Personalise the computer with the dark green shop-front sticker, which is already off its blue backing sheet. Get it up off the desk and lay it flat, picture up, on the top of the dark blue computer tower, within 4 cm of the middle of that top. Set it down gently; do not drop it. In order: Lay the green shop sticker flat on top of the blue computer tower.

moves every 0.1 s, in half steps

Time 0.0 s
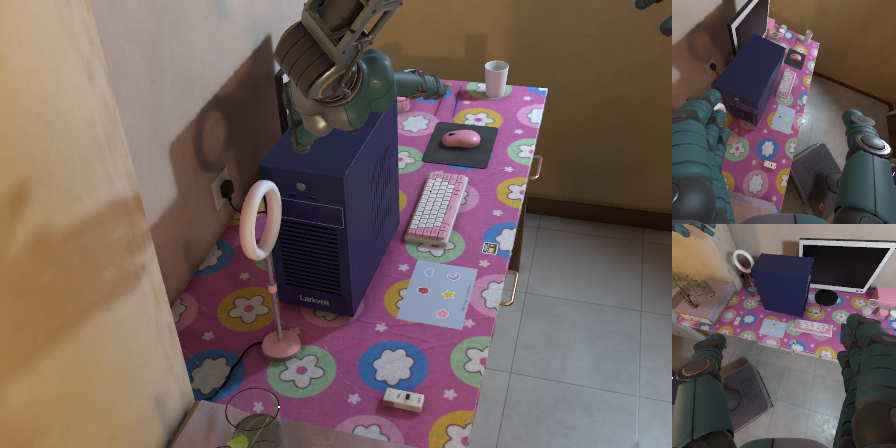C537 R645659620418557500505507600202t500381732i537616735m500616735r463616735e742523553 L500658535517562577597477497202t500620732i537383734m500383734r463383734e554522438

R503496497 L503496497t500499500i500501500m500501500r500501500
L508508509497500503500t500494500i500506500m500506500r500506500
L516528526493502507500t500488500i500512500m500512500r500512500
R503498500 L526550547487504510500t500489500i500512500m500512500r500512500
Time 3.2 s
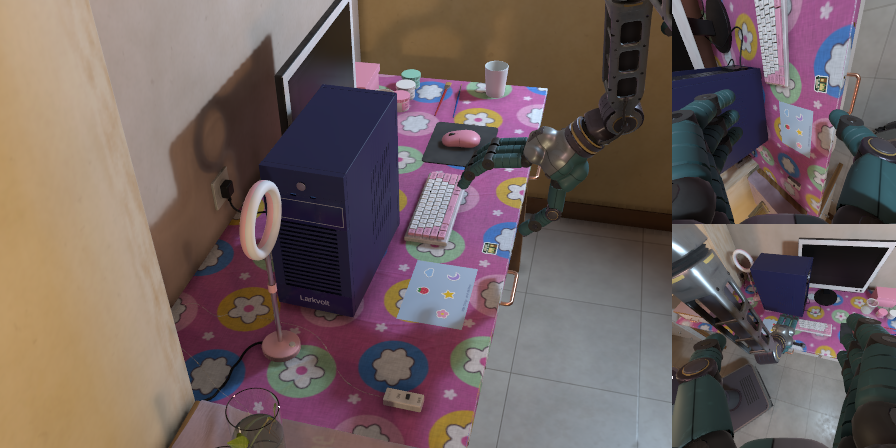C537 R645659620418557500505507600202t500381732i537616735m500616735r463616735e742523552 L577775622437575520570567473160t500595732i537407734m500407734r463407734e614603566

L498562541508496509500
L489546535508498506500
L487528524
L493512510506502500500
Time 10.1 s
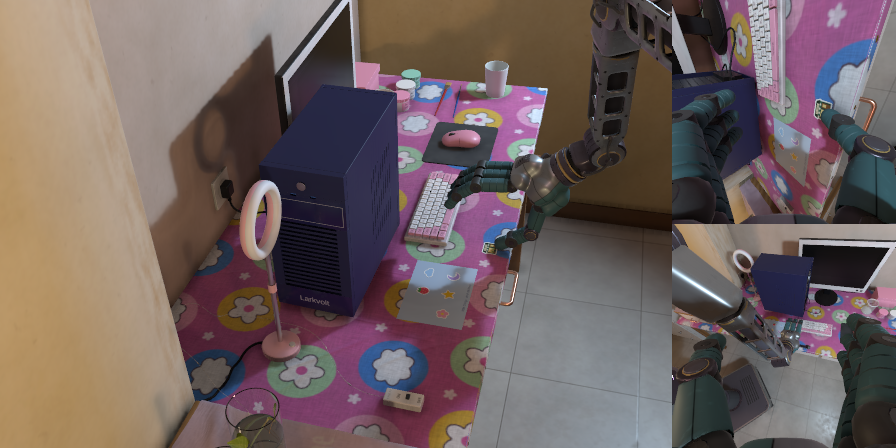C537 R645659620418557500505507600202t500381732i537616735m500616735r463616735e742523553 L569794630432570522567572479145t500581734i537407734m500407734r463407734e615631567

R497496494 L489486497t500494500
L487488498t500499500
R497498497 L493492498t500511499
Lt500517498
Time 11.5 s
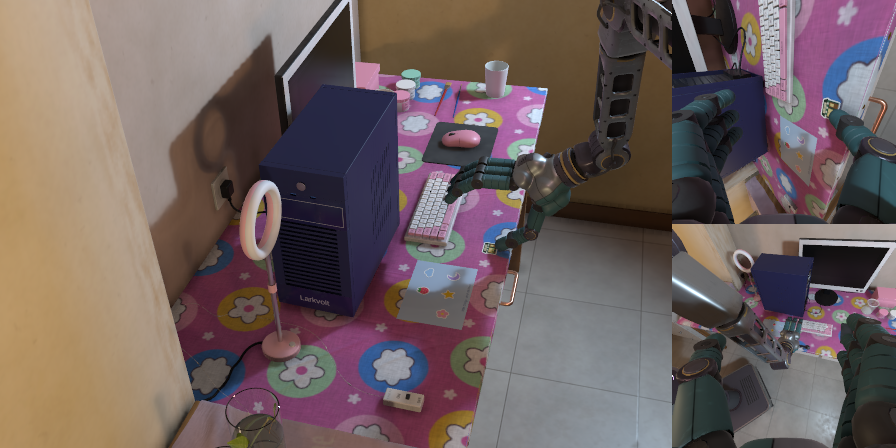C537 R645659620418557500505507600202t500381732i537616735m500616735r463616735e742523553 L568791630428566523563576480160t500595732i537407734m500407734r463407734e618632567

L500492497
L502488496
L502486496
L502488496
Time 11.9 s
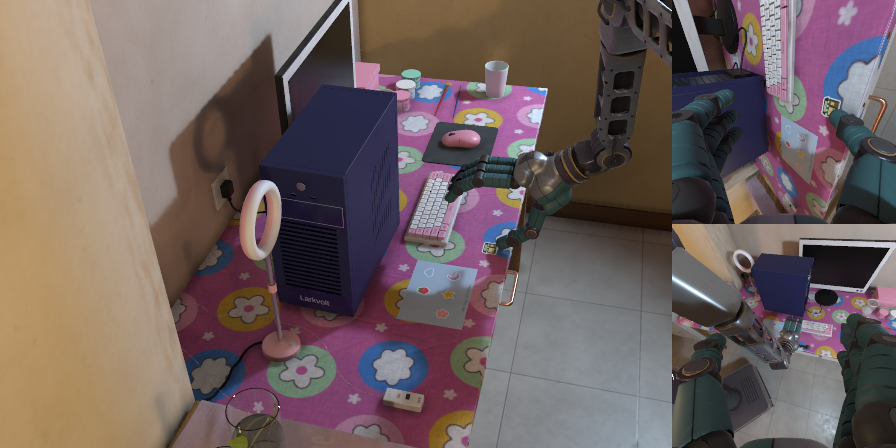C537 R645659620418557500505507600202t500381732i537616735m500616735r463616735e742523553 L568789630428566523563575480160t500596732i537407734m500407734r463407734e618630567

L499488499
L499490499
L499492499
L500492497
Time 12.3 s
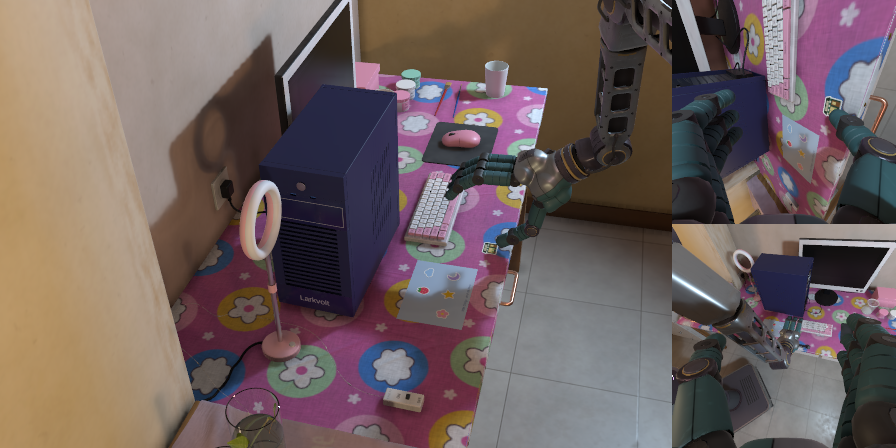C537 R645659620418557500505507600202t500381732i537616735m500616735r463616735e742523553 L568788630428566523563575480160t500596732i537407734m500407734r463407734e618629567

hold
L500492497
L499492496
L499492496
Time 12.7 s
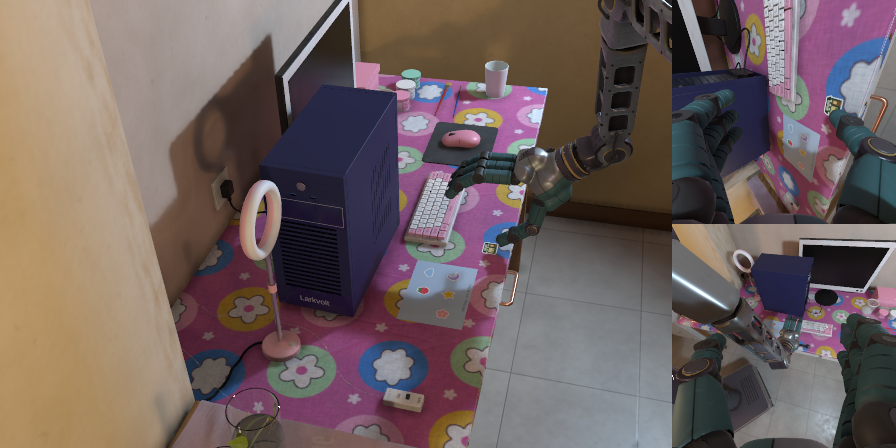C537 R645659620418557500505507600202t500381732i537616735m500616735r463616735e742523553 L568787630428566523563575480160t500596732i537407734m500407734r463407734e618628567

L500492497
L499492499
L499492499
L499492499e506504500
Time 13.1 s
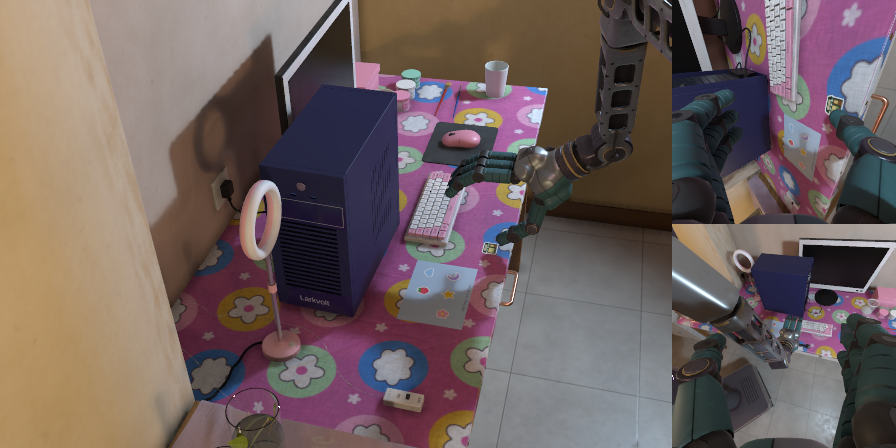C537 R645659620418557500505507600202t500381732i537616735m500616735r463616735e742523553 L568786630428566523563575480160t500596732i537407734m500407734r463407734e618627567

L500490497
L500486497
L499484496
L499480499
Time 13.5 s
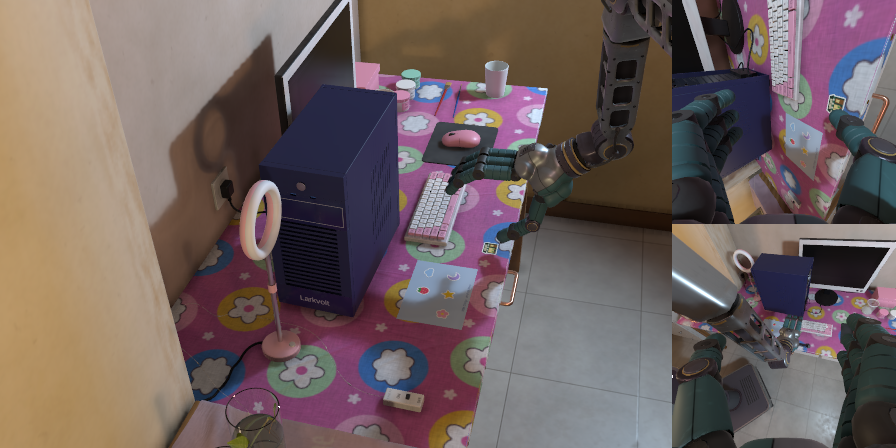C537 R645659620418557500505507600202t500381732i537616735m500616735r463616735e742523553 L568784630428566523563575480160t500596732i537407734m500407734r463407734e618625568

L499474499
L500472497
L500480497
hold
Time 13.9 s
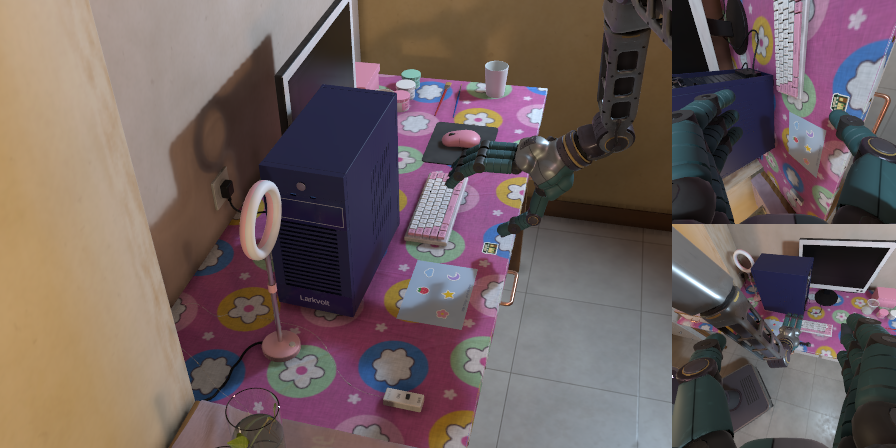C537 R645659620418557500505507600202t500381732i537616735m500616735r463616735e742523553 L568780630428566523563575480160t500596732i537407734m500407734r463407734e618620568

L497498497
L497498497
L499498496
L506510494499500496500
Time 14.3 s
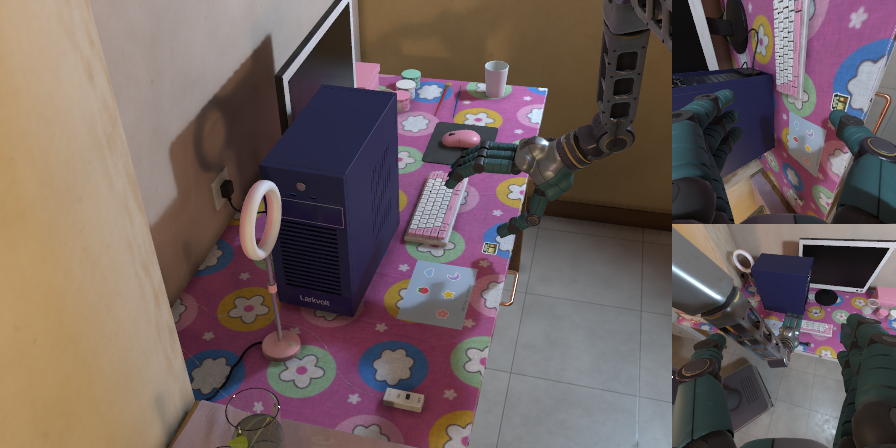C537 R645659620418557500505507600202t500381732i537616735m500616735r463616735e742523553 L568780630428566523563575480160t500596732i537407734m500407734r463407734e618620568

L509522495499500493500
L506532494497500491500
L500536497497500491500
L494532500
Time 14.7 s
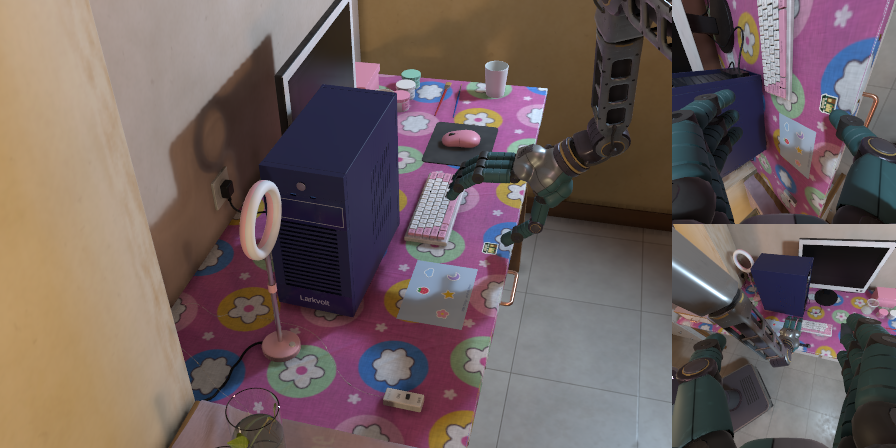C537 R645659620418557500505507600202t500381732i537616735m500616735r463616735e742523553 L569788629432570520567571479160t500596732i537407734m500407734r463407734e615625567

L490528498
L492524500
L490520501
L487518501
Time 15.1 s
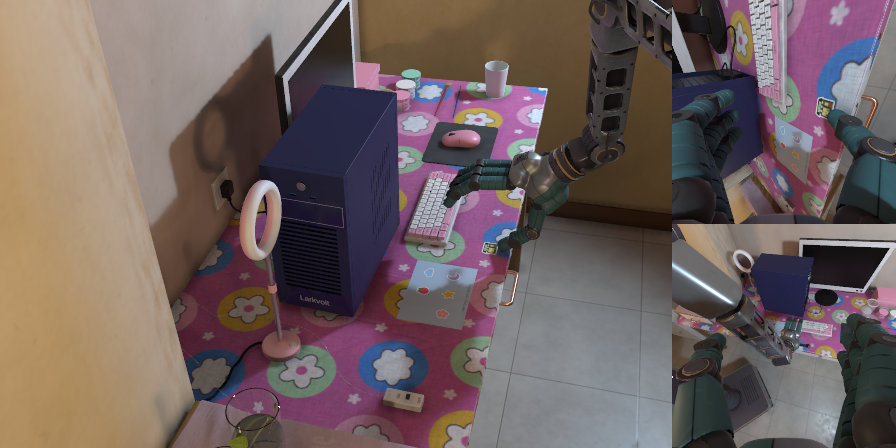C537 R646659620418557500505507600202t500381732i537616735m500616735r463616735e742523553 L568793630433571521568570478156t500592732i537407734m500407734r463407734e614630567

L479520501
L473518504t500506500
L467516503t500508500
L465516503t500509499
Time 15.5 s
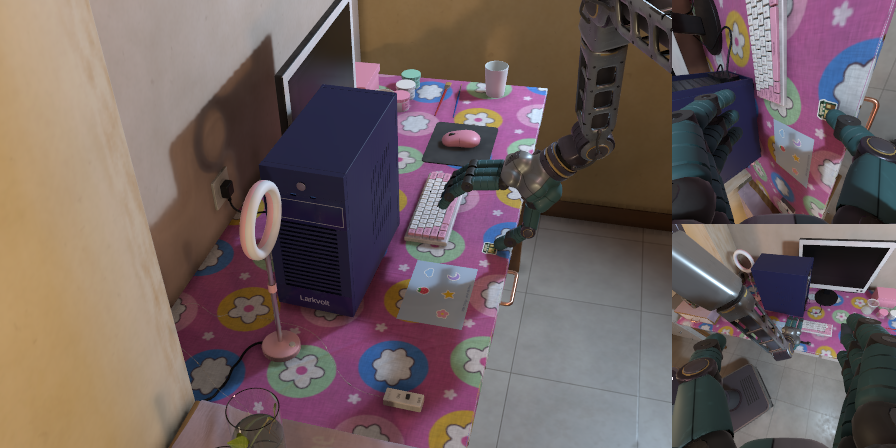C537 R645659620418557500505507600202t500381732i537616735m500616735r463616735e742523553 L566794631437575520571567477155t500590732i537407734m500407734r463407734e609629567

L465516503t500511499
L469516502
Lt500508500
Lt500506501
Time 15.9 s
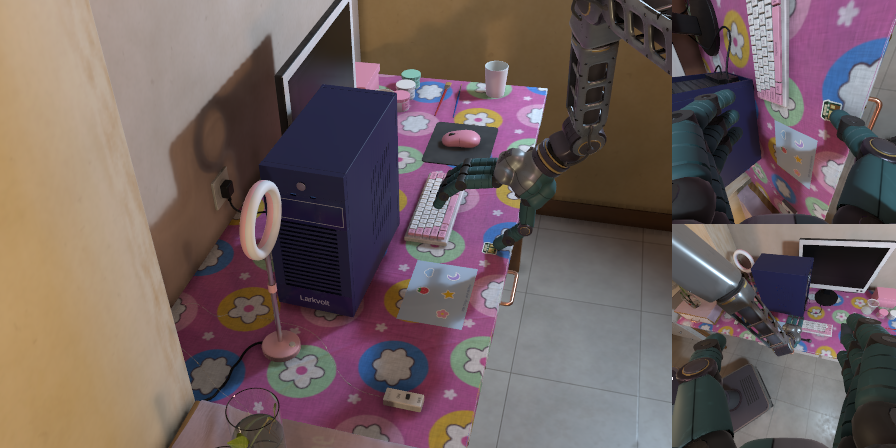C537 R645659620418557500505507600202t500381732i537616735m500616735r463616735e742523553 L564793632439576520573565477161t500597731i537407734m500407734r463407734e605627566

hold
hold
L476522498
L472524499507498521500t500504500
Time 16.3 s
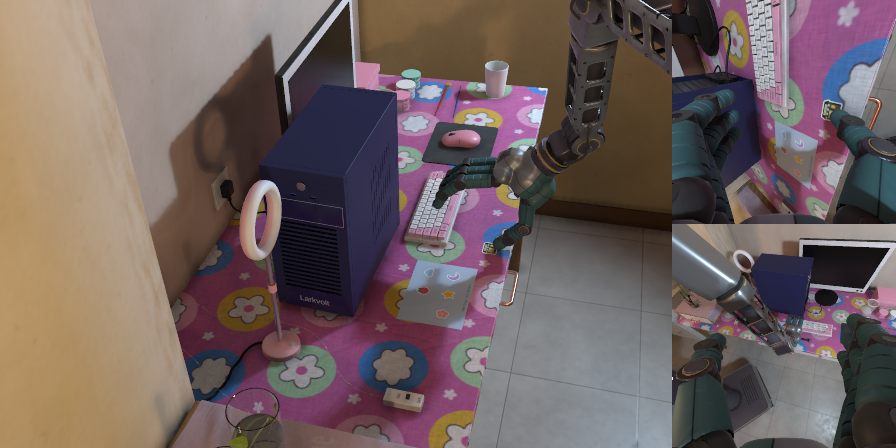C537 R646659620418557500505507600202t500381732i537616735m500616735r463616735e742523553 L563793632439577520573564476162t500598732i537407734m500407734r463407734e604627566

L467524501506498524500
L465526503508498526500t500502501
L462528503
L459528503509496530500t500499502
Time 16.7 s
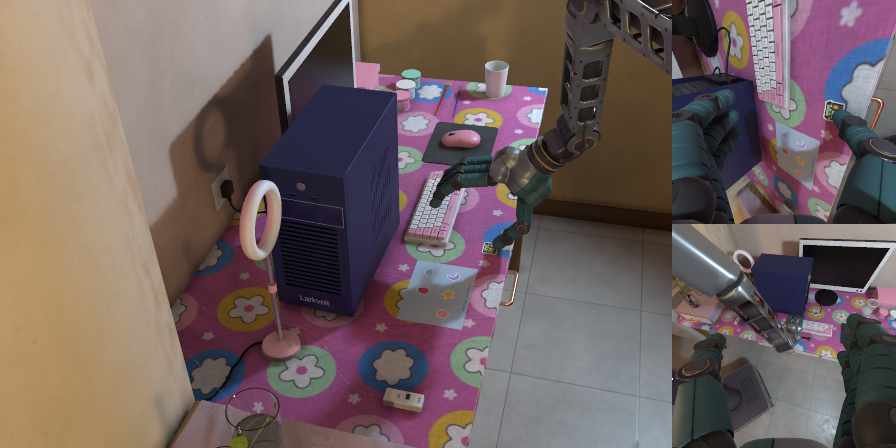C537 R646659620418557500505507600202t500381732i537616735m500616735r463616735e742523553 L562793633441578520574563475166t500602731i537407734m500407734r463407734e602626566

L456528503511496531500t500497502
L455530505512496533500t500494502
L456530503t500492502
Lt500489503
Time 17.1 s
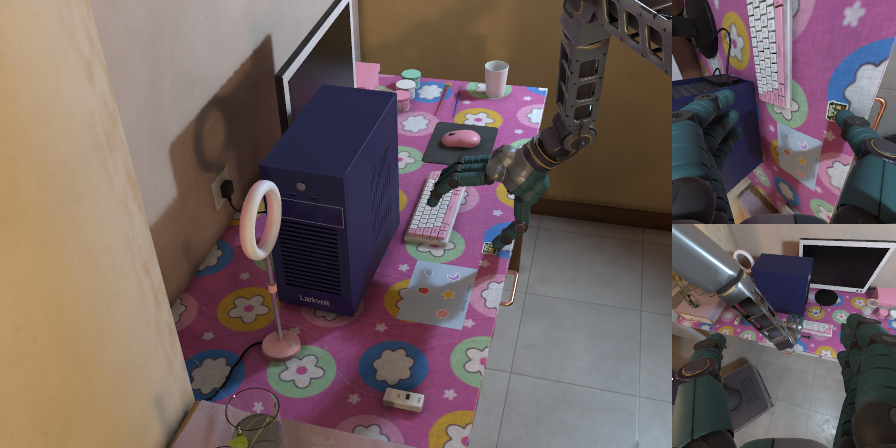C537 R646659620418557500505507600202t500381732i537616735m500616735r463616735e742523553 L561792634441579520574562474170t500605730i537407734m500407734r463407734e601626566

Lt500486504
Lt500484504
Lt500482504
L459530500513494537500t500481504
L455530502515494539500t500479504
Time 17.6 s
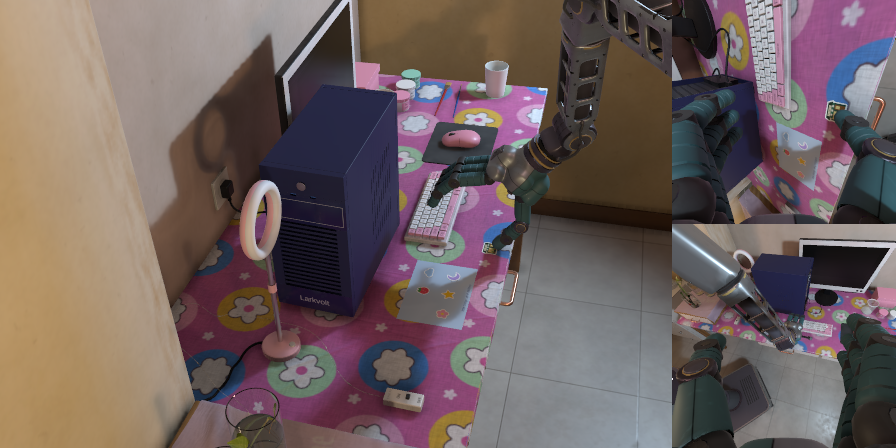C537 R646659620418557500505507600202t500381732i537616735m500616735r463616735e742523553 L561793634441579520574562474168t500604730i537407734m500407734r463407734e601626566

L452528502t500478505
L449528504515494541500t500477505
Lt500475505
Lt500473505
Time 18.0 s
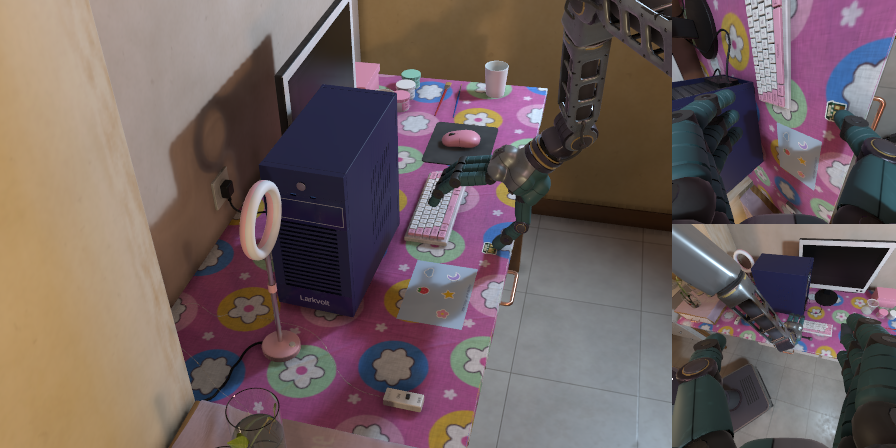C537 R646659620418557500505507600202t500381732i537616735m500616735r463616735e742523553 L561793634441578520574562474168t500603730i537407734m500407734r463407734e602626566

Lt500472505
Lt500471505
L445526503t500471505
L442526506t500471504
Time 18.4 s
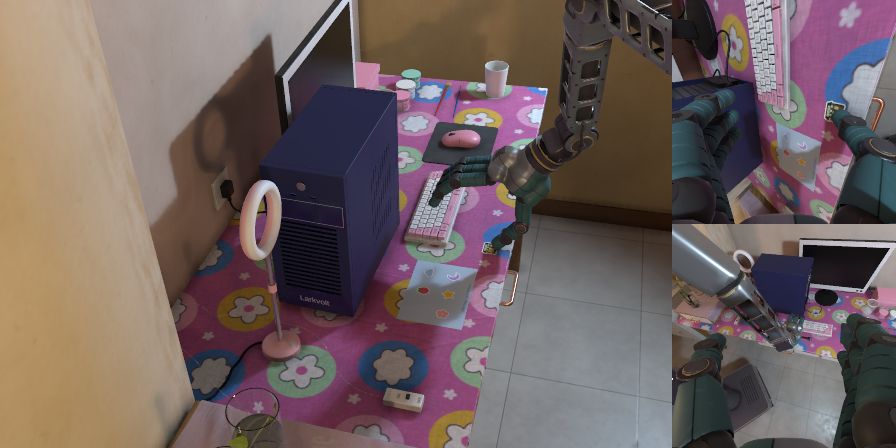C537 R646659620418557500505507600202t500381732i537616735m500616735r463616735e742523553 L562793634441578521574562474165t500600731i537407734m500407734r463407734e602626566

L439526506515492541500t500470504
L436526506516492543500t500470504
L435526507t500469504
L435526507t500469504
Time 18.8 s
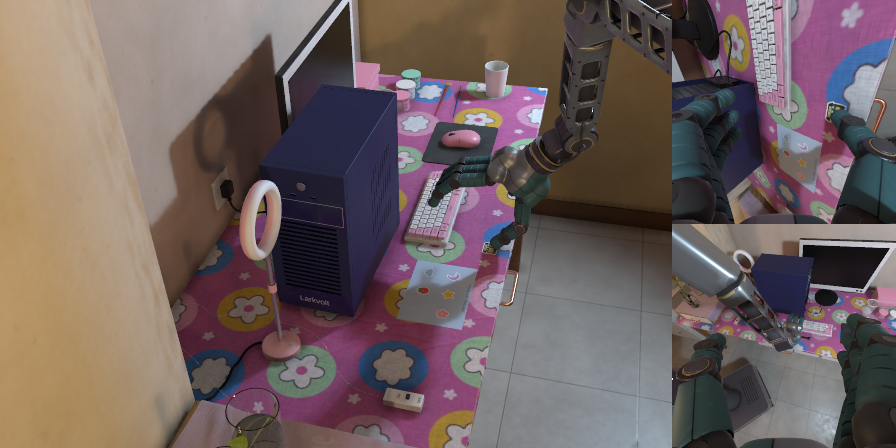C537 R646659620418557500505507600202t500381732i537616735m500616735r463616735e742523553 L561793634441578521573563474163t500599731i537407734m500407734r463407734e602626566

L436526506513492543500t500468504
hold
L438524504t500468504
L440524504
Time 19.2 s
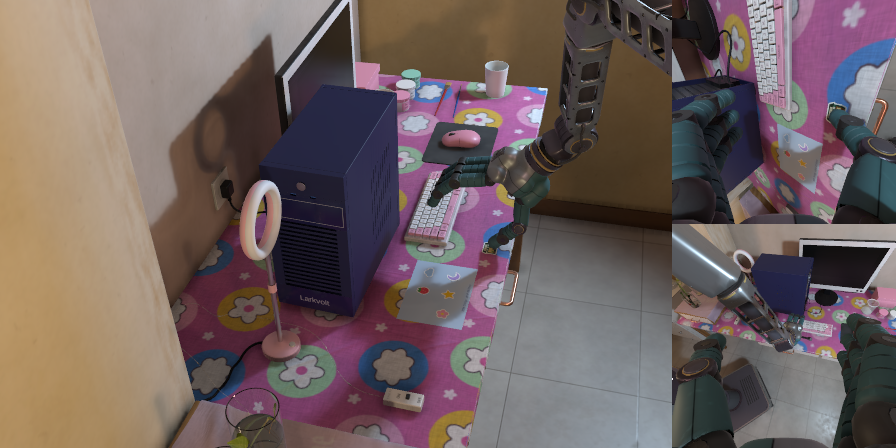C537 R646659620418557500505507600202t500381732i537616735m500616735r463616735e742523553 L559793634439576521572565475152t500587734i537407734m500407734r463408734e602627566

L458524499t500470503
L520522484t500508499
L546494481t500525497
L547492480t500531496
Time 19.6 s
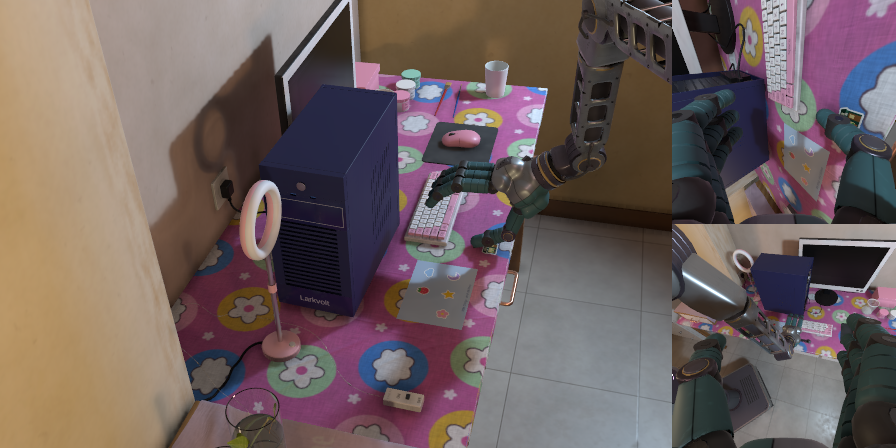C537 R645659620418557500505507600202t500381732i537616735m500616735r463616735e741523553 L558795633428566522563575480140t500575734i537407734m500407734r463407734e611636566

L543498481t500531495
L534502484t500530495
L526504487t500530495e527508499
L517502489t500530494
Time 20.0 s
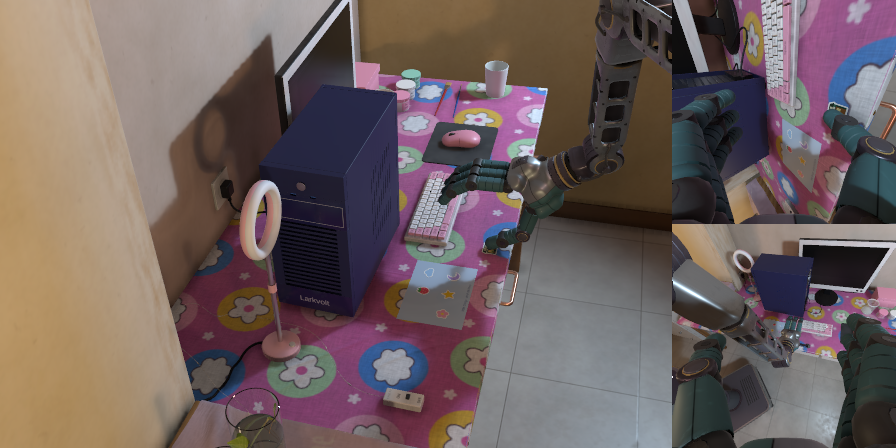C537 R645659620418557500505507600202t500381732i537616735m500616735r463616735e742523553 L564793631427564523561577481150t500586732i537407734m500407734r463407734e617635567

L514500489t500531494
L513498490t500530494
L507498490t500528494
L506498492
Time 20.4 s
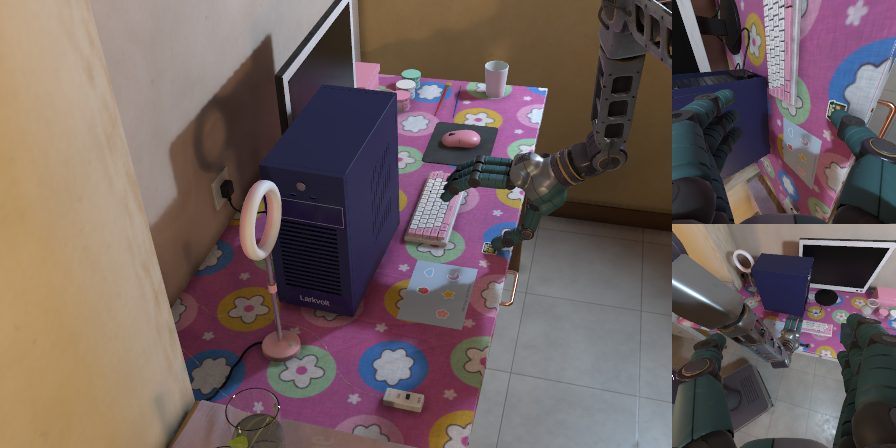C537 R646659620418557500505507600202t500381732i537616735m500616735r463616735e742523553 L565790631427564523561577481164t500599731i537407734m500407734r463407734e618633567

L503502492t500522495
Lt500518496
Lt500515496
Lt500513497
L506508492t500512498
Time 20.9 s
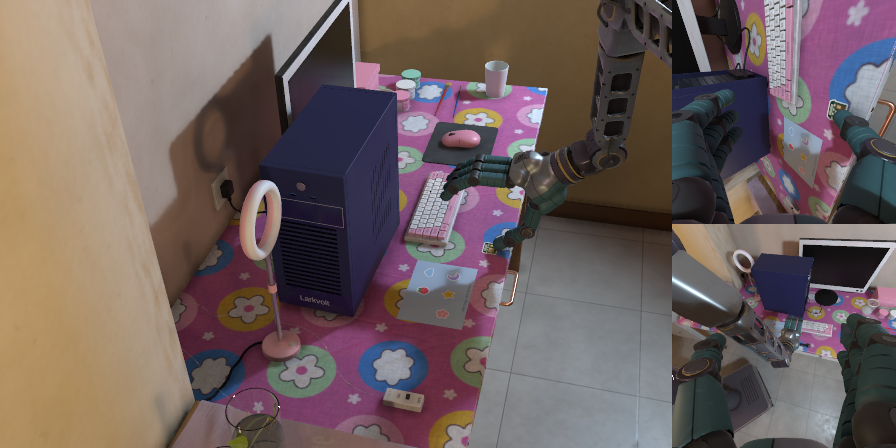C537 R645659620418557500505507600202t500381732i537616735m500616735r463616735e742523553 L565790631427565523562576481167t500602730i537407734m500407734r463407734e618632567

L510502490t500511498
L514498489t500510498
L510494490t500506499
L504494493t500503499
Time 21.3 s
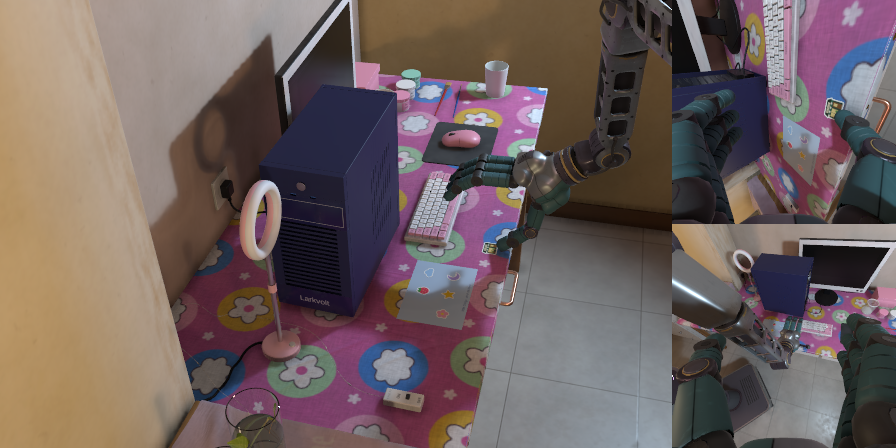C537 R645659620418557500505507600202t500381732i537616735m500616735r463616735e742523553 L567789630427565523562576481170t500606730i537407734m500407734r463407734e619631567

L502492496t500499500
L500492497t500497500
L499490499t500492501
L499490499t500491502
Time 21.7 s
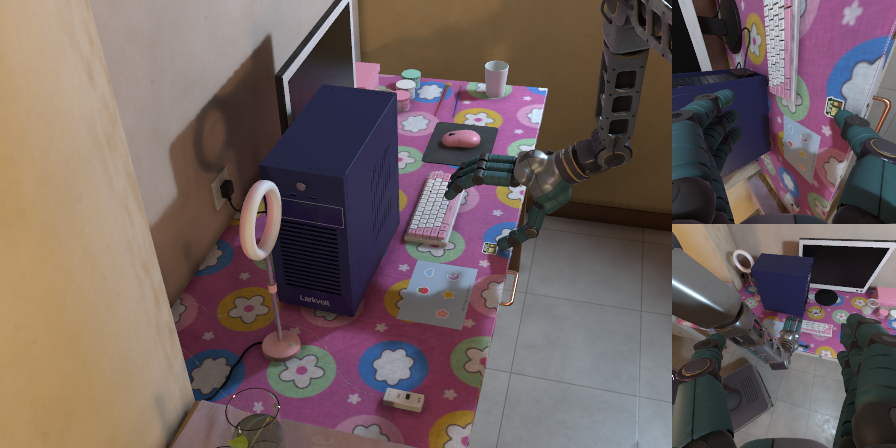C537 R645659620418557500505507600202t500381732i537616735m500616735r463616735e742523553 L567788630427564523561577480168t500603730i537407734m500407734r463407734e619630567

L499490499
L500492497t500495501
L500492497
L500492497
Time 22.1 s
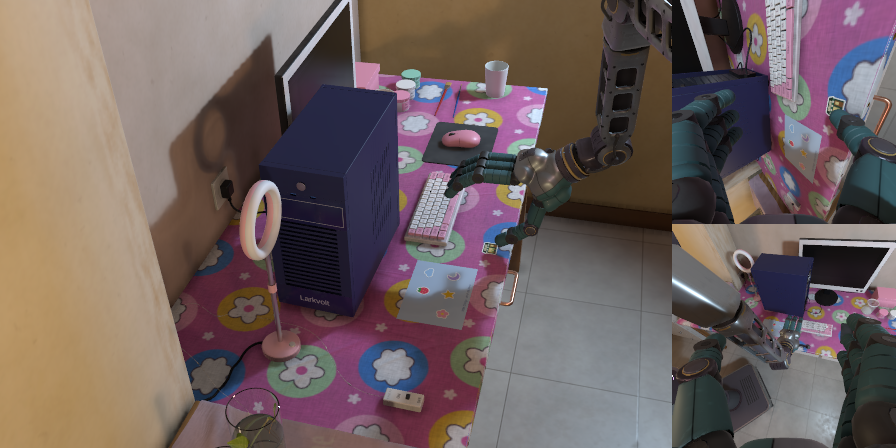C537 R645659620418557500505507600202t500381732i537616735m500616735r463616735e742523553 L568787630427564523561577480161t500596732i537407734m500407734r463407734e619629567

L497492497
L499492496
L499492496
L500492497
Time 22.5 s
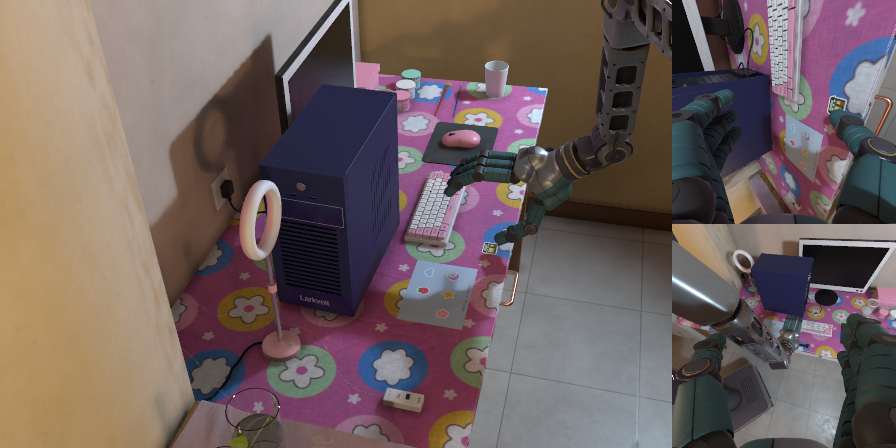C537 R645659620418557500505507600202t500381732i537616735m500616735r463616735e742523553 L567786630427564523561577480160t500596732i537407734m500407734r463407734e619627567

L500490497
L500488497
L499486499
L499482499
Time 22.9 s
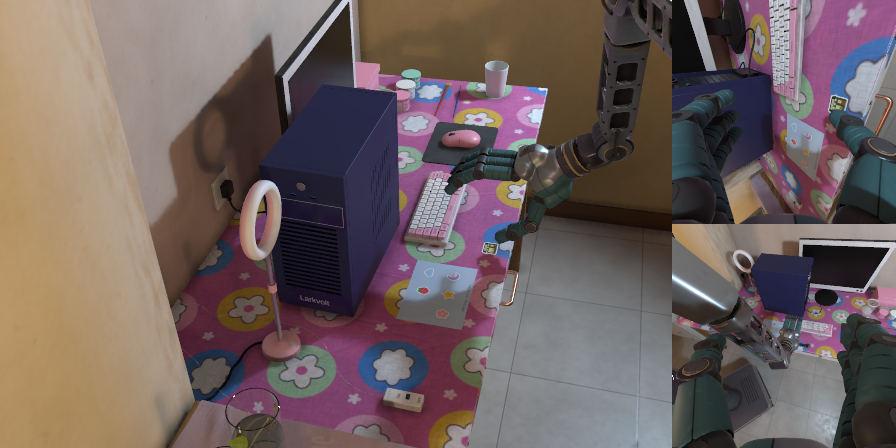C537 R645659620418557500505507600202t500381732i537616735m500616735r463616735e742523553 L568784630427564523561577480160t500596732i537407734m500407734r463407734e619626568

L499474499
L499470496
L499480496
hold
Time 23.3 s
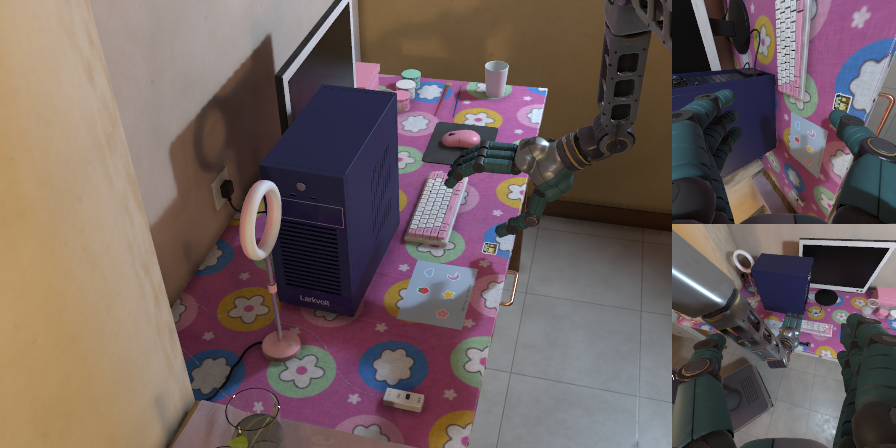C537 R645659620418557500505507600202t500381732i537616735m500616735r463616735e742523553 L568780630427564523561577480160t500596732i537407734m500407734r463407734e619621568

hold
L504510496499500496500
L510524493497500491500
L510534493497500489500
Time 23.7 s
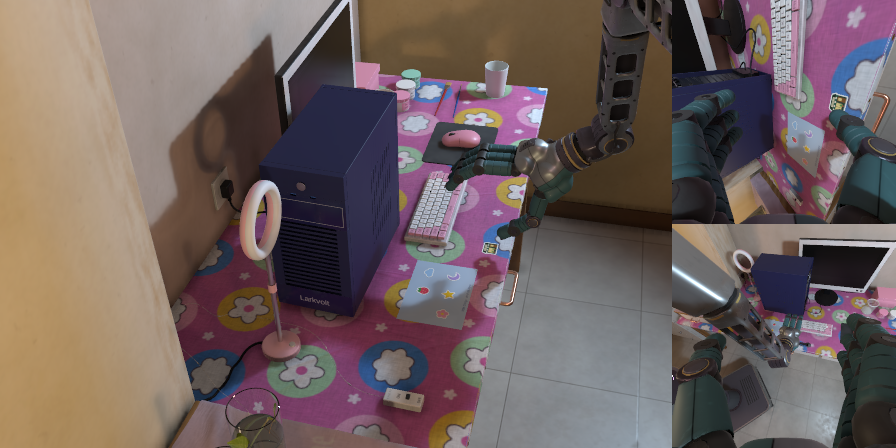C537 R645659620418557500505507600202t500381732i537616735m500616735r463616735e742523553 L569783630429567522564574480160t500595732i537407734m500407734r463407734e617622568

L506538494497500489500
L496532498
L492528500
L490524501
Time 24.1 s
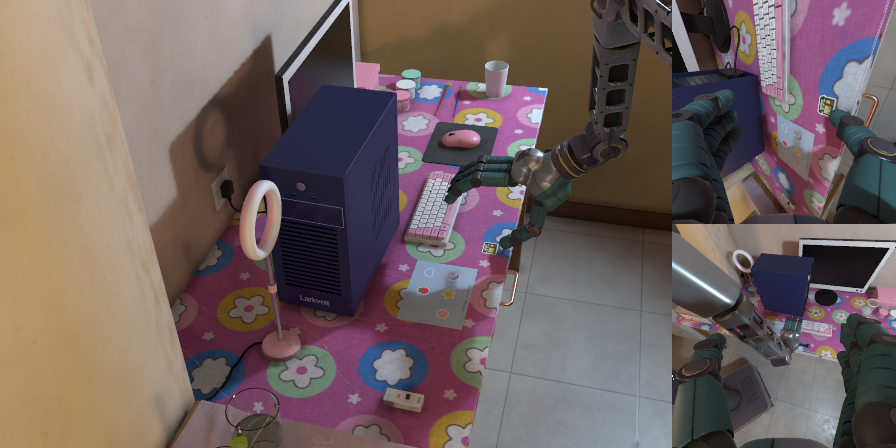C537 R645659620418557500505507600202t500381732i537616735m500616735r463616735e742523553 L569791630432570520567571479160t500595732i537407734m500407734r463407734e614628567

L489522500
L487518498t500501500
L482518501t500504500
L473518504t500506500
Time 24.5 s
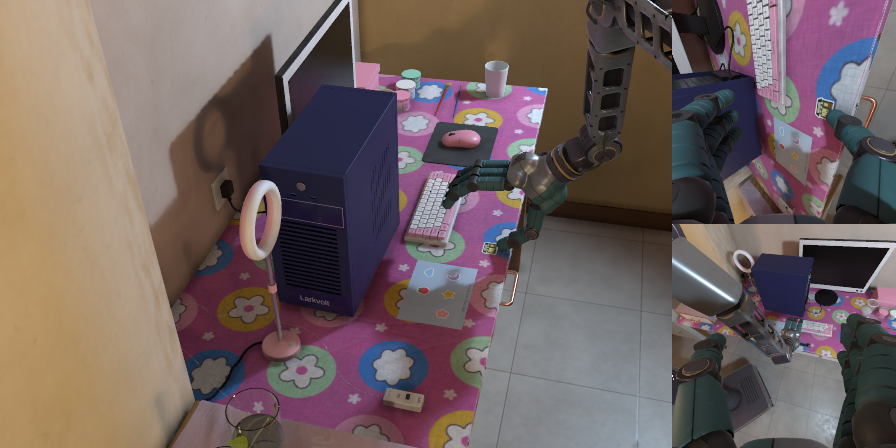C537 R646659620418557500505507600202t500381732i537616735m500616735r463616735e742523553 L568793630434573521569569478154t500590732i537407734m500407734r463407734e612629567

L467518503t500508500
L465516503t500510499
L463516505t500511499
L462518503t500510499
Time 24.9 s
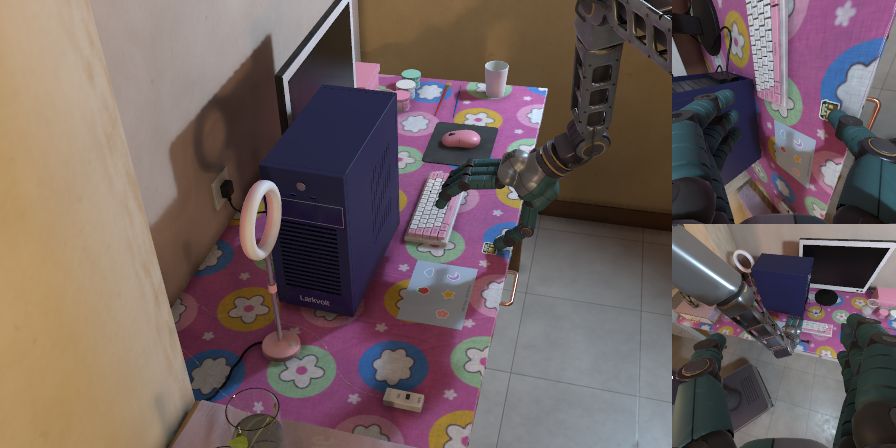C537 R646659620418557500505507600202t500381732i537616735m500616735r463616735e742523553 L564793632438576520572565477159t500594731i537407734m500407734r463407734e606628567

L465522503507498519500t500508500
L463524502t500506501
L462524503508498526500
L459526503t500502502
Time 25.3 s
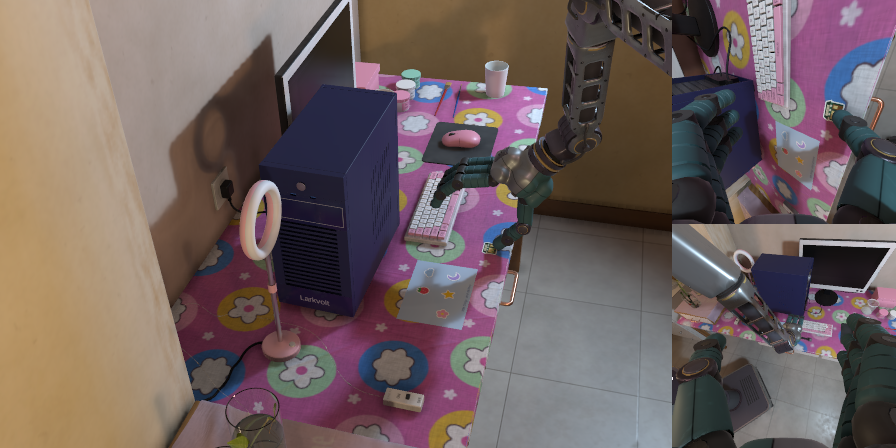C537 R646659620418557500505507600202t500381732i537616735m500616735r463616735e742523553 L562793633440577520573563476166t500601730i537407734m500407734r463407734e603626566

L459530503509496530500t500499502
L458530502t500496502
L456530503513496534500t500493503
L455530502t500491503
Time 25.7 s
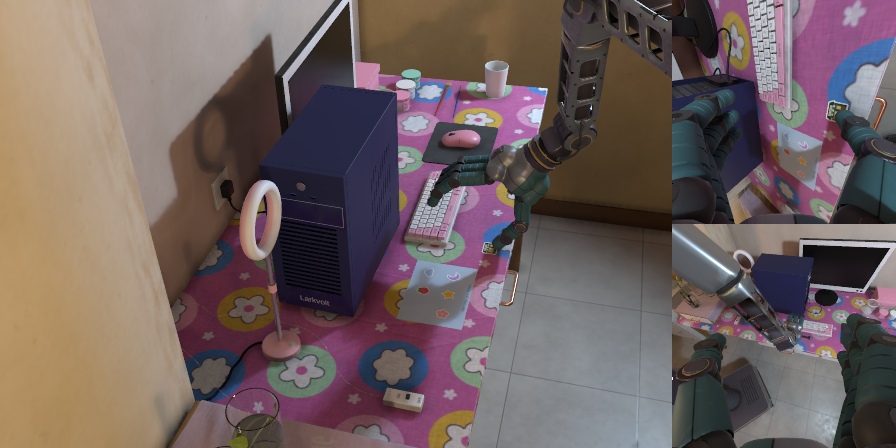C537 R646659620418557500505507600202t500381732i537616735m500616735r463616735e742523553 L561792634441578520574562475170t500606730i537407734m500407734r463407734e601626566

L455532502513494537500t500487504
L455532502t500484504
Lt500482504
L456532500515494539500t500480504
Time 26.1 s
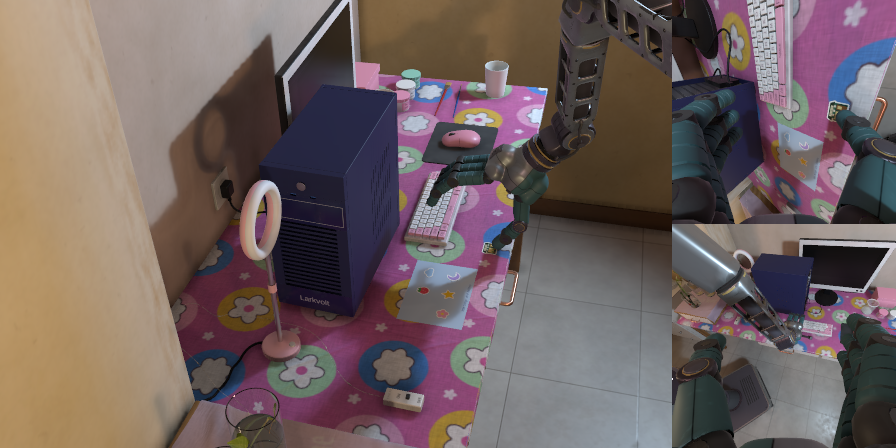C537 R646659620418557500505507600202t500381732i537616735m500616735r463616735e742523553 L560792634442579520574562474171t500607730i537407734m500407734r463407734e600626566

Lt500478505
Lt500476505
L449530502515494541500t500475505
L443530504516494543500t500473505
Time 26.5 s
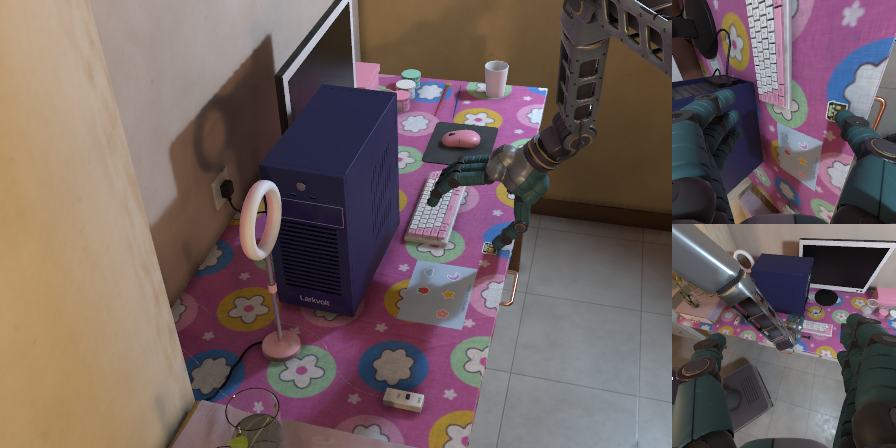C537 R646659620418557500505507600202t500381732i537616735m500616735r463616735e742523553 L561792634441579520574562474170t500605730i537407734m500407734r463407734e601626566

Lt500471505
Lt500469505
L494496500503500503500t500472504r500499500
Lt500471504
